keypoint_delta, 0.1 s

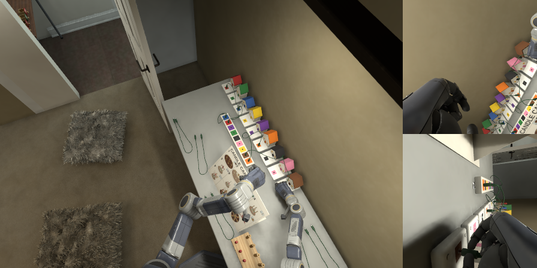R 458 1569 412, 40 74 54, -77 -6 64, 1, tips 17 35 107, 18 57 109, 6 45 64, -10 43 57, -21 41 52. L 172 1055 331, -17 76 62, -97 0 -26, 12, tips 18 -28 106, 18 -65 107, 7 -44 75, -10 -41 66, -21 -39 59. Base. Camera 1607, -3 89 45, 100 3 0

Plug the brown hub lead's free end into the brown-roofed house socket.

R500506499496499504503499498t505527479i507473477m501500500r499500499l500501499 L500500500496500499505500501t500501500i500500500m500500499r500500500l500500500 B500500500
